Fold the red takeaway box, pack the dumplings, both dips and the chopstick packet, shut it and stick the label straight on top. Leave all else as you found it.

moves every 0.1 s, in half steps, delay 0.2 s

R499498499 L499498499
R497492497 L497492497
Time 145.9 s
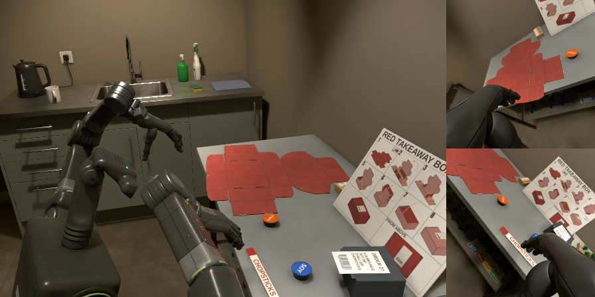C524 R488634424500600500586500550096t515488623i521606624m504606625r487607622l472604602e497611343 L449610513500600500414500450096t515512623i521394624m504394625r487393622l472396602e378606543

R496482496501500499500e506496508 L494480497501500499500e513496504
R493466496e509486511 L491466495e516486503
R493454496e505472510 L491452495e513472501
R494446497e499464507 L494446495501500499500e510462495
R497438497501500499500e498462509 L497438497e514460494
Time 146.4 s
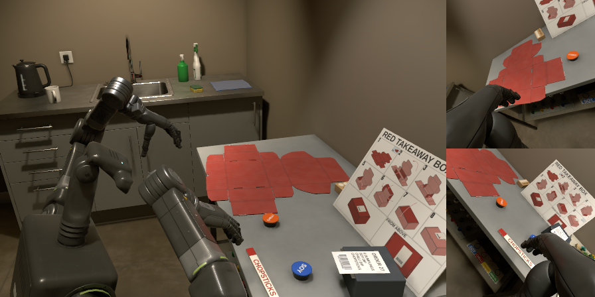C524 R487627423501600501586499550096t515488623i521606624m504606625r487607622l472604602e498608344 L448603512501600501414501450096t515512623i521394624m504394625r487393622l472396602e380603543

R499440499e496460507 L499440499e511458491
R500448500e493460502 L500446500e504458493
R500452500e492458500 L499452499e500458492
R500450500e492458500 L500452500e500458492
R499450499e492458500 L500452500e498458493
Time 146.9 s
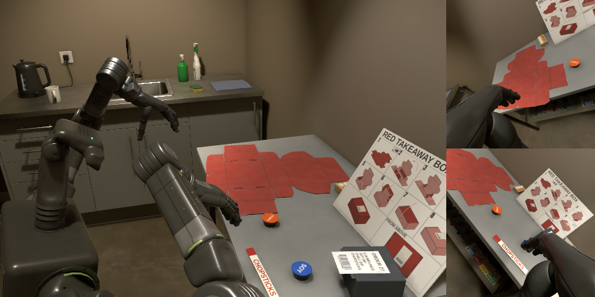C524 R487613423501600501586498550096t515488623i521606624m504606625r487607622l472604602e496598345 L448589512501600501414502450096t515512623i521394624m504394625r487393622l472396602e381592541

R499454499e490460499 L500454500e497458492
R500456500e492462500 L500454500e500462492
R500460500e493466502 L500458500e501464493
R500454500500500500500e493464502 L500454500500500500500e502462491
R500456500e493466502 L500458500e501464493
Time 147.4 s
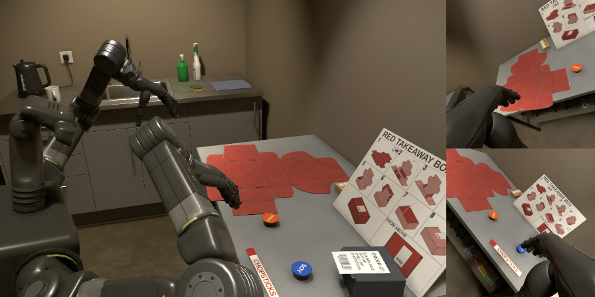C524 R487603423501600501586498550096t515488623i521606624m504606625r487607622l472604602e494589345 L448579512501600501414502450096t515512623i521394624m504394625r487393622l472396602e381582539

R500456500499500501500e493466505 L500458500e504466493
R500460500e496470504 L500460500500500500500e507468493
R501462501e497472506 L503462500499500501500e508470494
R501468501e497476503 L503468500e507472495
R500480500e500486506 L501480501e506484497
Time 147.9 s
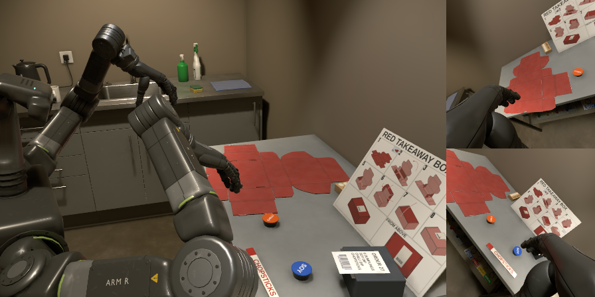C524 R488593423500600500586500550096t515488623i521606624m504606625r487607622l472604602e493581346 L449570513501600500414501450096t515512623i521394624m504394625r487393622l472396602e382574537

R500492500e503504508 L500492500e506498500
hold
R500496500500500500500
hold
hold
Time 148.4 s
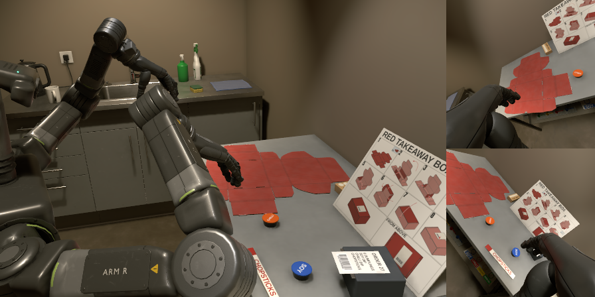C524 R488591424500600500586500550096t515488623i521606624m504606625r487607622l472604602e493580347 L450568513500600500414500450096t515512623i521394624m504394625r487393622l472396602e383573537

hold
B501502499
B503507497
L499498501 B505515494
R497498503 B508524491
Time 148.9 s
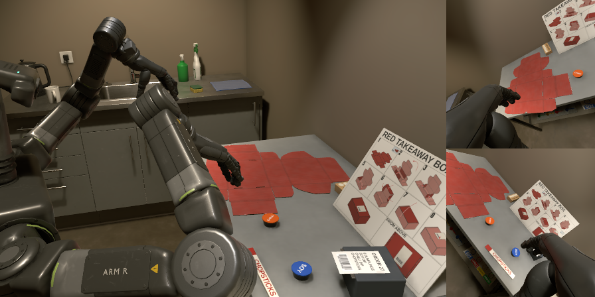C524 R488591424500600500587500550096t515488623i521606624m504606625r487607622l472604602e493580348 L450567513500600500413501450096t515512623i521394624m504394625r487393622l472396602e383572538

B511531488
B514538486
B516545483
B518550481
B521555478
